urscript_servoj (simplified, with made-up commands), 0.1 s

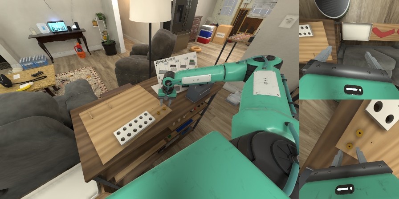R joints 100 66 -117 113 -93 72 -102, 507 -362 65, 0 0 -100, 52 86 0, 43. L joints 151 69 -124 123 120 -100 50, 405 349 366, 0 0 -100, 0 100 0, 110. Torso joints 627. Base. Head -28 45. Camera 126 -38 600, 63 -33 -71, -46 -89 0
right: servoj([1.7498, 1.1432, -2.0458, 1.9754, -1.6242, 1.2519, -1.7739])
right: rq_move(154)
left: servoj([2.6364, 1.2047, -2.1568, 2.1448, 2.0894, -1.7475, 0.8787])
left: rq_move(0)
set_torso([0.627])
set_base([0.000, 0.000, 0.0000])
set_head([-0.4806, 0.7848])

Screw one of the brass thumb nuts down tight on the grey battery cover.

right: servoj([1.7363, 1.1385, -2.0487, 1.9706, -1.6336, 1.2395, -1.7714])
set_base([0.000, 0.000, -0.0001])
set_head([-0.4785, 0.7847])
